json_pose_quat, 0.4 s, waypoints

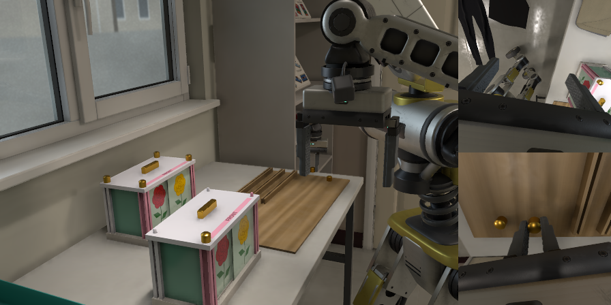R -38 -717 57, 0 -1 -100, 87 -49 1, 20. L 379 301 413, 0 0 -100, 71 -71 0, 110. Base. Camera 686 859 626, -23 -93 -28, -97 25 -4
{"right": {"position": [-0.038, -0.717, 0.057], "rotation": [0.005, 0.863, 0.505, -0.001], "gripper": 0.020}, "left": {"position": [0.379, 0.301, 0.413], "rotation": [0.001, -0.923, -0.384, 0.001], "gripper": 0.110}, "base": [0.000, 0.000, 0.000]}

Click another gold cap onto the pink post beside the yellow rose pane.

{"right": {"position": [0.080, -0.634, 0.095], "rotation": [0.004, 0.870, 0.493, 0.000], "gripper": 0.000}, "left": {"position": [0.380, 0.301, 0.413]}}
